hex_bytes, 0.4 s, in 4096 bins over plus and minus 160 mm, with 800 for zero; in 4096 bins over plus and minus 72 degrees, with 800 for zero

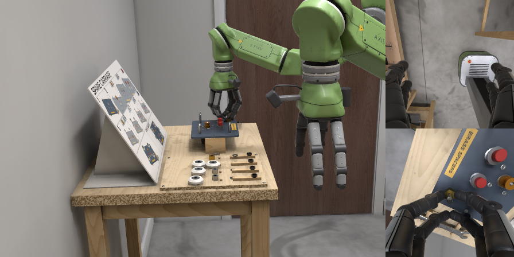R 83 444 1543, 0 100 0, -88 0 -47, 12, tips 18 -14 146, 18 14 146, -18 6 144, -18 -7 144. L 203 326 800, 0 100 0, 1 0 100, 126, tips 18 74 147, 18 -74 147, -18 -74 147, -18 74 147. Base. Camera 1336, -1 30 95, 100 5 0

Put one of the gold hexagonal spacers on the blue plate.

7FF80079F800800800DD88007A181C8008918228008458118007BB811800800800800800800000800800800800800800800800800800800800800800800
